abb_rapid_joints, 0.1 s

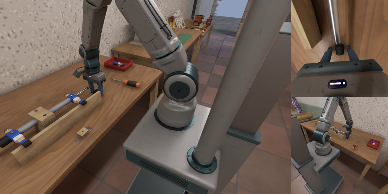R joints -11 33 -17 119 18 30 73, 495 -22 16, 0 0 -100, 100 -2 0, 49. Torso joints 493. Base. Camera -29 470 490, 35 -73 -59, -89 -45 3
MoveAbsJ [-11.0,32.7,-16.7,119.2,17.8,30.2,72.6], vmax, fine, tool0;
g_MoveTo 49.5;
Set_torso [492.9];
Set_base [0.0,0.0,0.0];

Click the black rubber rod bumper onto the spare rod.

g_MoveTo 42.5;
